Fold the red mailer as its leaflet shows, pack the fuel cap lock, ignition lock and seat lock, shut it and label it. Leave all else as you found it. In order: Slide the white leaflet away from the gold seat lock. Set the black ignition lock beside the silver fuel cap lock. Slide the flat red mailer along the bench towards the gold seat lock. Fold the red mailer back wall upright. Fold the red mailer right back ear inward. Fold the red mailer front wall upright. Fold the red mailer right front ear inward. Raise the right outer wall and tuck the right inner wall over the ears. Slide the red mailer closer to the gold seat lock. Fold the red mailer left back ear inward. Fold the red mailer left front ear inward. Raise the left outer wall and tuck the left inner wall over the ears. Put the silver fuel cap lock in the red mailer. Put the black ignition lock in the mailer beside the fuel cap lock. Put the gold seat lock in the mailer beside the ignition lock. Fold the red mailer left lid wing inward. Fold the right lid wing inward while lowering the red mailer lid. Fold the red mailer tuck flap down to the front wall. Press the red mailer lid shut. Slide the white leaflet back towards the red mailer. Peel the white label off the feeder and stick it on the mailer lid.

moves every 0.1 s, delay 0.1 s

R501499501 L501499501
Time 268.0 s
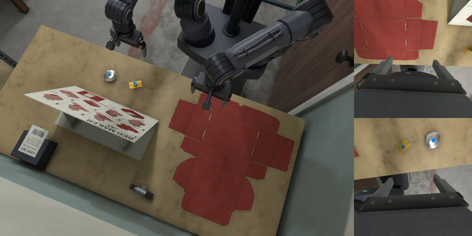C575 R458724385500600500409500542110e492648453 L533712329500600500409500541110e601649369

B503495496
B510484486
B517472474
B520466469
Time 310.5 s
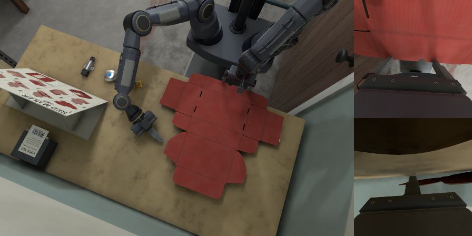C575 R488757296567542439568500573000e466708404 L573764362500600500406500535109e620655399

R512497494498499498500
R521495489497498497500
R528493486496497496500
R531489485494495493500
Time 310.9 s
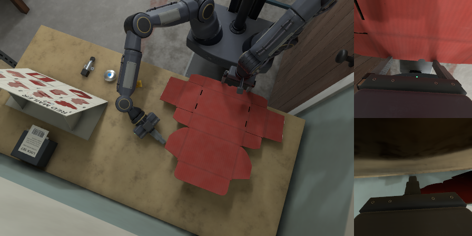C575 R492757293569539439567500575000e467710402 L573764362500600500406500535110e619655399

R530486487492494490500
R530483489490493488500
R529481492490492487500 L501500500
R523484495492494490500 L501496500
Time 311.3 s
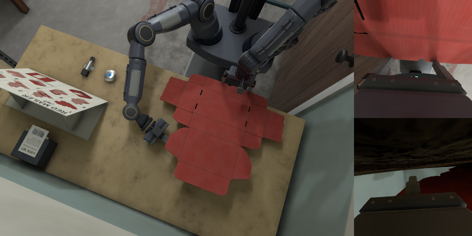C575 R506750286579520442559500581000e469719395 L573764362500600500406500535110e619655399

R516489498495496493500 L500489500
R507494500497498496500 L498480499499500500500
L495473497496500501500
R501499501 L484474489488500504500
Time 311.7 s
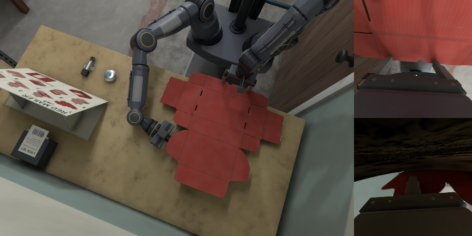C575 R512747285584509446554500584000e470722393 L572760362500600500406500535110e622654400

L473479480479500508500
L465484474474500510500e490498517
L463488471471500511500e478499522
L468498472473500510500e465501524
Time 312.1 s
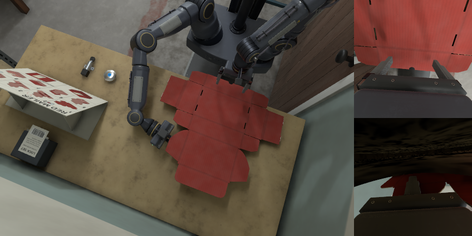C575 R512747285584508446554500584000e470722393 L560751352489594469406500535110e621654408

L474508475477500509500e454504528
R500498501500499500500 L482514481483501507500
R501497501500498499500 L490516488488501505500
R502495502499496498500 L497517494493500503500
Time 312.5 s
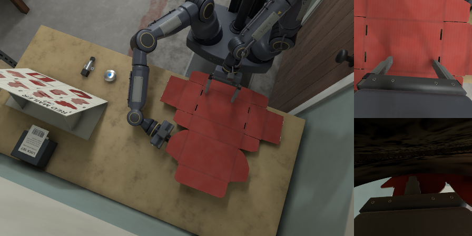C575 R512746285584508447554500584000e470723392 L550754342478579443406500535110e602657419

R502495503498495497500 L500515499
R502495502498496498500 L501513500
R502496501499498498500 L502511501
hold
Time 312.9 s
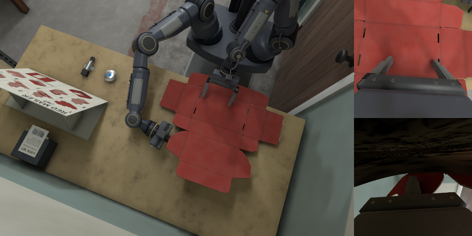C575 R512745286587505451549500587000e472725390 L549758341477576439406500535110e596659422

hold
hold
hold
R502492504500498501500
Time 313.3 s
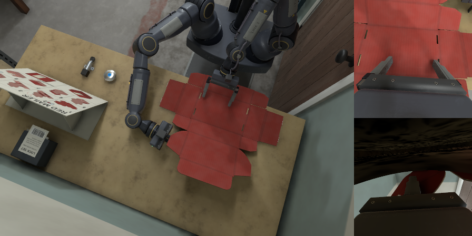C575 R512745286587503452548500587000e472726390 L549759341477575439406500535110e595659423

R504484509501497502500
R507474517501495503500
R509467524502493503500
R511467529503491504500
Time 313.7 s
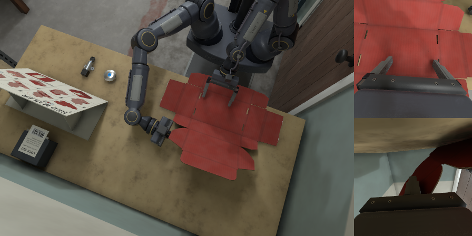C575 R514737291590506457543500590000e471720392 L549759341477575439406500535110e595659423

R513470532504491504500
R515473536506491504500e496472519
R515478539508492503500e496473522
R516484541508493503500
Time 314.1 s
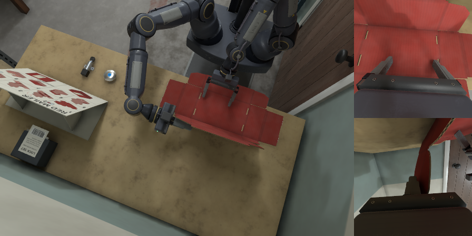C575 R519725305594514469532495595000e470708399 L549759341477575439406500535110e594659423

R516490541507494503500
R517495542506496503500
R516500539504497503500
R510501526502498502500 Le500498490
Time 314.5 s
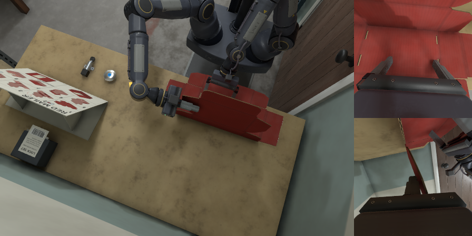C575 R527722324595521477526487596000e468693414 L549759341477575439407500535110e595660423

R504500509 Le503497486
Le506496483
Le507497482
Le507497480
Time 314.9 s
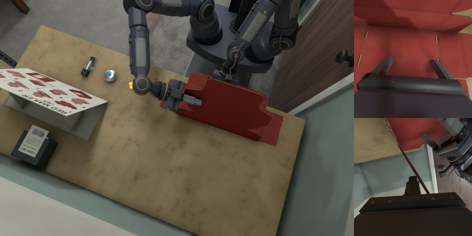C575 R527722326595522478525487596000e468692415 L549759341477576439406500535110e597658420

Le508497478
Le509497477
L502507502e511498475
Le511499473
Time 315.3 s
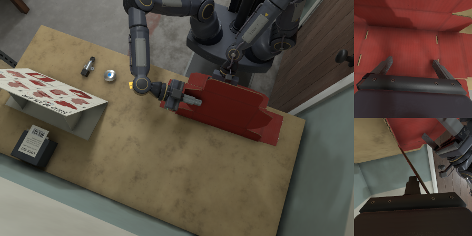C575 R527722326595522478525487596000e468692415 L549759341477575439406500535110e603656410

Le511500473
Le510501473
Le510502473
L502507501e510503473
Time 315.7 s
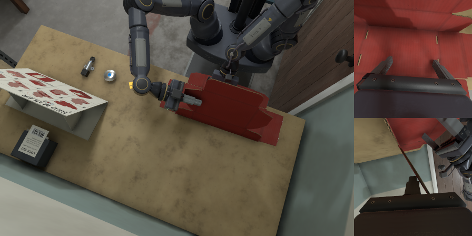C575 R527722326595522478525487596000e468692415 L549759341477575438406500535110e608656402

Le509504474
Le509504474
Le508505474
Le508506475
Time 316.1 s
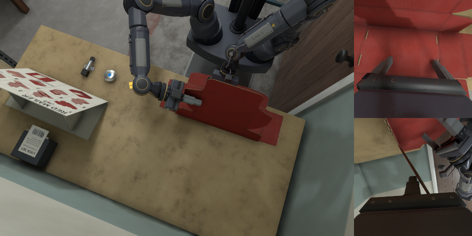C575 R527722326595522478525487596000e468692415 L549759341477575439406500535110e613657393

Le508507475
Le507508475
R504504509502499503500 L502507501501500500500e504507480
R509511522504498508500 L502506501499500501500e499504489
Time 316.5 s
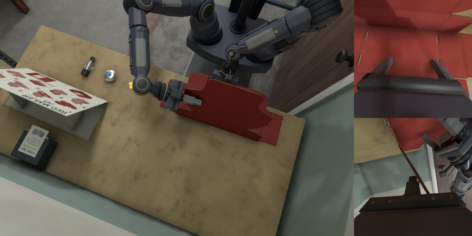C575 R528723328595524479525486596000e469691416 L549759341477575438406500535110e618660382

R510519524503495515500 L502506501496500502500e493502495
R508524513499490522500 L503506502492500503500e488502498
R506527500496485528500 L503506502490500504500
R504527492494483530500 L503506502489500504500
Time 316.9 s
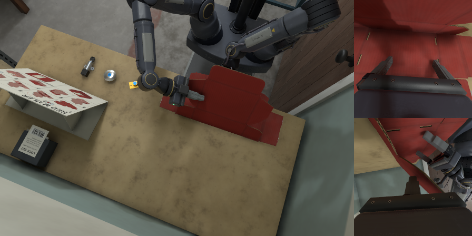C575 R531732333586551491515492599000e475685414 L549759342473565429406500535110e614660382

R503525489493481528500 L503506501489500504500e479508490
R502523488493478526500 L502506501489500504500
R502521487493477524500 L502506500491499503500
R502520488493475522500 L502506500494499502500
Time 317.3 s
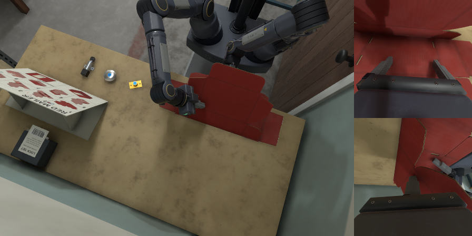C575 R532741329565576505489502599000e482685404 L549758342469551420407500536110e608662380

R503519491492474522500 L503506500497500501500
R504516495490475522500e523498486
R506513501488476521500
R507511505487478520500
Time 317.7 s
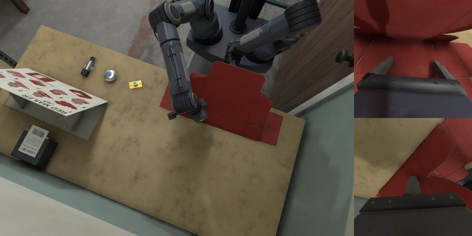C575 R533749326529595512449505586000e495685394 L549758342468545417407500536110e603663379

R506511507488482517500
R506514508492486512500
R505518509496490508500
R505522510498491507500
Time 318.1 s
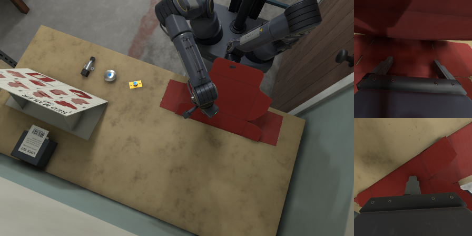C575 R534751327509600502432504573000e499680397 L549758342468545417407500536110e603663379

R505523510499492506500
R505524509500494504500
R504523509501497502500
hold
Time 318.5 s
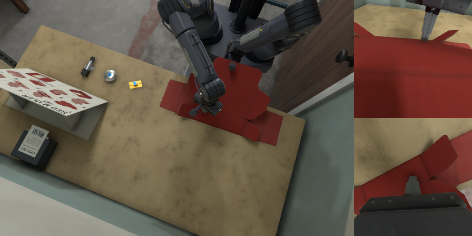C575 R535754329500600498425501566000e502677398 L549758342468545417407500536110e603663379

hold
R502512504
hold
hold
